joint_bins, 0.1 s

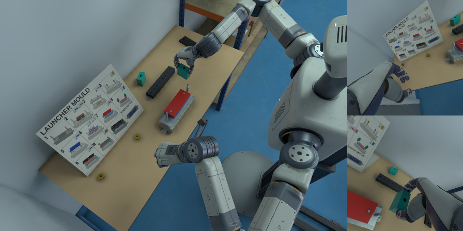R joints 103 39 -101 112 61 -83 91, 566 -141 199, 1 0 -100, 97 -26 1, 53, tips 15 12 125, 24 80 125, 6 79 125, -10 42 56, -22 42 51. L joints 73 81 -56 133 69 -84 55, 450 320 243, -1 0 -100, -100 -9 1, 23, tips 14 -28 125, 24 -65 125, 6 -66 126, -10 -40 66, -22 -39 60. Torso joints 666. Base. Camera 324 591 1045, 19 -48 -86, -93 -37 0

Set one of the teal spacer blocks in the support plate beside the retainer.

128 125 130 133 129 125 132 101 128 128 128 128 128 128 128 128 128 128 128 128 128 128 128 128 128 128 128 128 128 128 61 128 128 128 128 128 128 128 128 128 128 128 128 128 128 128 128 128 128 128
